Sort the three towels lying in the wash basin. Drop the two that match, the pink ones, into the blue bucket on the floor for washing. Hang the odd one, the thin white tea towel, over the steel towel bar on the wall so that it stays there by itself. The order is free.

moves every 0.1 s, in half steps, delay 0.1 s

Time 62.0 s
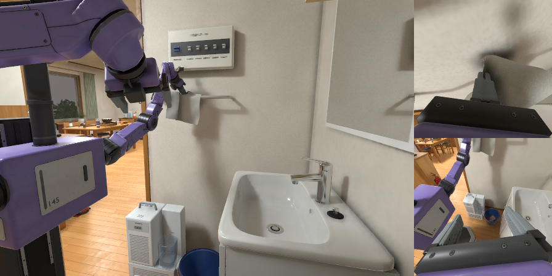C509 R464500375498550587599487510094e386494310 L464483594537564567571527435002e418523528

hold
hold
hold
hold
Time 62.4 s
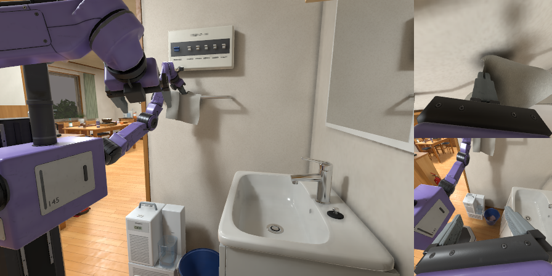C509 R464500375498550587599487510094e386494310 L464483594537564567571527435002e418523528

L500500500498498499540
L500500500498498499540
L500500500500498500533
L498500499500500500500
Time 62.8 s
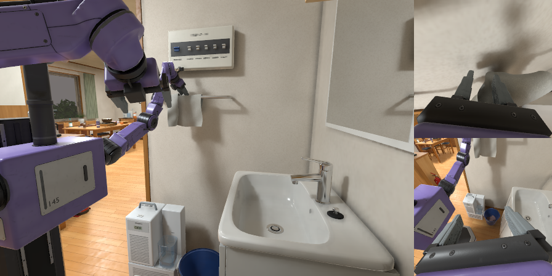C509 R464500375498550587599487510094e386494310 L464483594537565567572526436042e418523528

hold
hold
hold
hold
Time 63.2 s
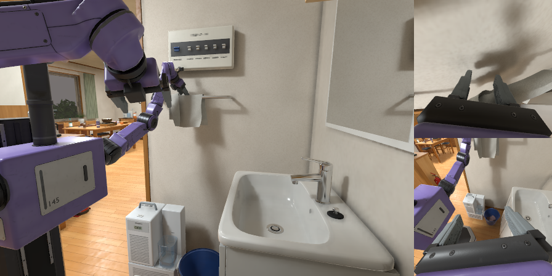C509 R464500375498550587599487510094e386494310 L464484594537565567572526435049e418523528

hold
hold
hold
L500492497504500498500
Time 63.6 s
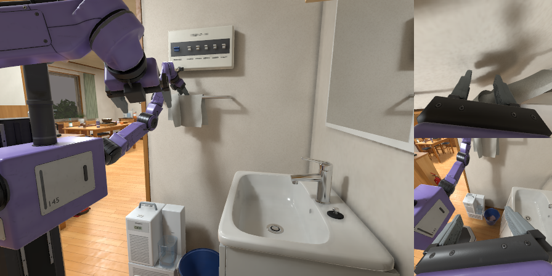C509 R464500375498550587599487510094e386494310 L464484594537565567572526435049e418523528

L498480493505500497500
L497464485510500495500
L497448479512500492500
L495436475516500490500
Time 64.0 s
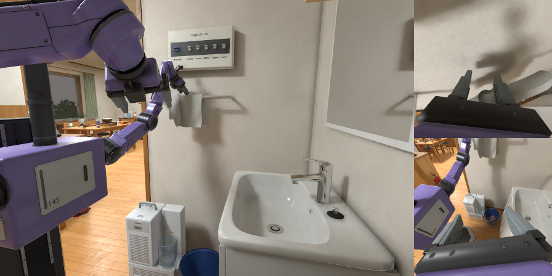C509 R464500375498550587599487510094e386494310 L464480593538562569572527436049e418522528

L493432471518500489500e512482486
L493430462518500489500e509486487
L492430454519502487500
L492428438522504487500
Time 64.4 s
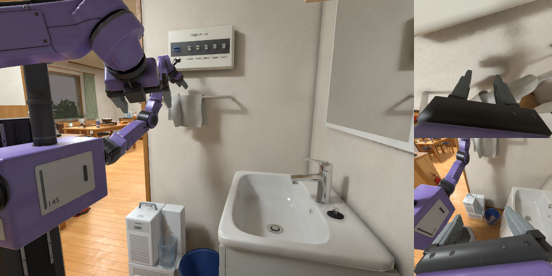C509 R464500375498550587599487510094e386494310 L463469587541552575574529439049e420520526

L490428426524506484500
L490432410524510484500
L491440400524512481500
L495450385521514481500
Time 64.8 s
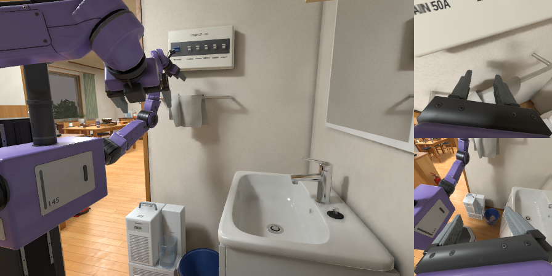C509 R464500375498550587599487510094e386494310 L461458575548538579574530440049e420519526

L500462374518516482500
L505474380514516483500
L505482399509514487500e508502497
L505490433505510491500e508502497
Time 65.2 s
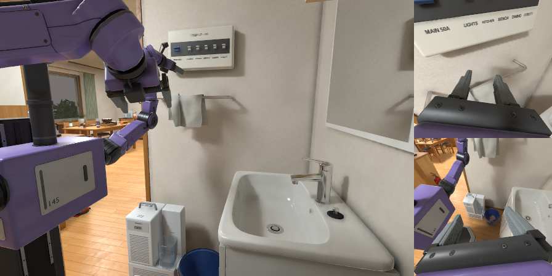C509 R464500375498550587599487510094e386494310 L461451556558524578572529437049e419520527

L503496466
hold
hold
L500500500500500500500
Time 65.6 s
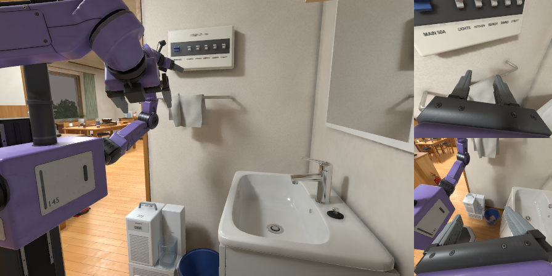C509 R464500375498550587599487510094e386494310 L461450549561521576571528435049e420520526

hold
hold
hold
hold
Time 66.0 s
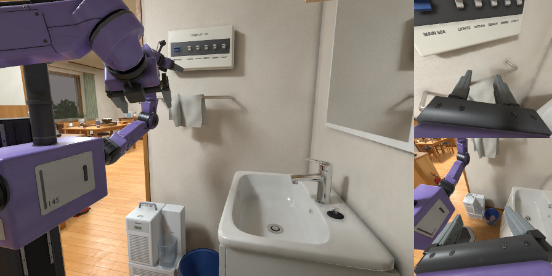C509 R464500375498550587599487510094e386494310 L461450549561521576571528435049e420520526

hold
hold
hold
hold
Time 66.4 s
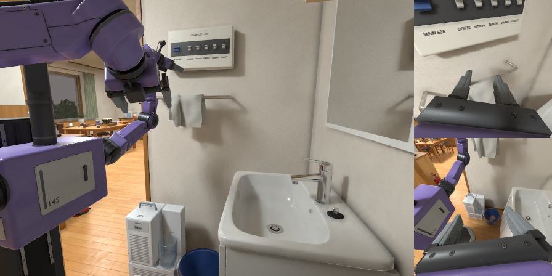C509 R464500375498550587599487510094e386494310 L461450549561521576571528435049e420520526

done
